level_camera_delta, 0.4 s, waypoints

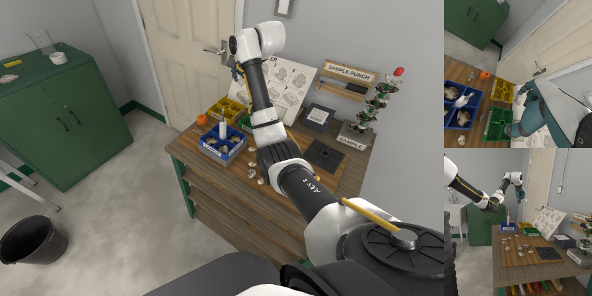R 75 392 642, 14 98 12, -53 -3 85, 51, tips 15 2 124, 15 91 126, 7 44 74, -10 40 66, -21 39 59. Base. Head -24 49. Camera 694, 0 76 65, 100 0 0

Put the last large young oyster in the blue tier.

R618597437485456514499t500500500i500500500m500500499r500500500l500499499 B500500500
